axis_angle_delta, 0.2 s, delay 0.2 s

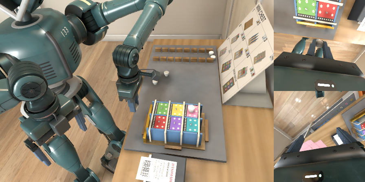R 373 -195 257, 0 0 -100, 0 100 0, 110. L 375 72 149, 0 -1 -100, 34 -94 1, 23. Base. Camera 749 -303 706, -50 54 -68, 79 60 -11

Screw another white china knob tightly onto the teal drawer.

right position: 0.0 0.0 0.0
left position: 6.4 2.5 0.3; rotation: 0.00 0.00 1.00 34.7; gripper: 1.4
base: 0.0 0.0 0.0
